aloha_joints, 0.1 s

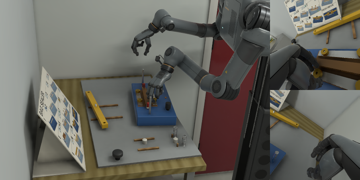R joints -12 43 -4 129 26 -71 26, 479 -330 209, 0 -1 -100, 100 0 0, 27, tips 17 25 123, 25 68 124, 6 69 124, -13 40 66. L joints 18 3 -65 90 -17 -109 112, 425 -28 92, 1 -1 -100, -67 -74 1, 26, tips 16 -25 123, 25 -68 124, 6 -68 125, -13 -40 67. Torso joints 851. Base. Camera 591 1430 840, -4 -90 -44, -100 3 3
[0.309, 0.059, -1.137, 1.571, -0.297, -1.897, 1.951, 0.28, 0.016, -0.025, 0.123, 0.025, -0.068, 0.124, 0.006, -0.068, 0.125, -0.013, -0.040, 0.067, -0.205, 0.743, -0.078, 2.246, 0.452, -1.246, 0.459, 0.28, 0.017, 0.025, 0.123, 0.025, 0.068, 0.124, 0.006, 0.069, 0.124, -0.013, 0.040, 0.066, 0.851, 0.000, 0.000, 0.000]

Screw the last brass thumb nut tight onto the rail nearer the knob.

[0.314, 0.058, -1.140, 1.566, -0.290, -1.902, 1.931, 0.19, 0.016, -0.029, 0.123, 0.025, -0.064, 0.124, 0.006, -0.063, 0.125, -0.013, -0.040, 0.067, -0.205, 0.743, -0.077, 2.246, 0.453, -1.245, 0.459, 0.28, 0.017, 0.025, 0.123, 0.025, 0.069, 0.124, 0.006, 0.069, 0.124, -0.013, 0.040, 0.066, 0.851, 0.000, 0.000, 0.000]
